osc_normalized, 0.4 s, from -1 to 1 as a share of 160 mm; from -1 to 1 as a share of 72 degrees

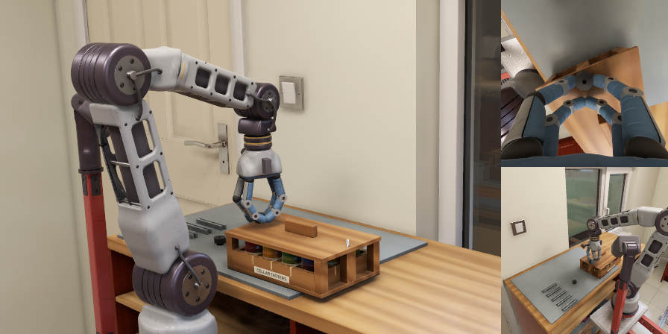R 569 49 111, 0 0 -100, 97 -24 1, 20, tips 18 -18 146, 18 18 146, -18 6 142, -18 -5 142. Base. Camera -418 -1314 601, 56 80 -22, 81 -58 -5

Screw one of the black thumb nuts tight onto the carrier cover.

[-0.064, 0.067, -0.001, 0.004, -0.003, -0.664, 0.91, 0.000, 0.000, 0.000, 0.000, 0.000, 0.000, 0.000, 0.000, 0.000, 0.000, 0.000, 0.000, 0.000, 0.000, 0.000]
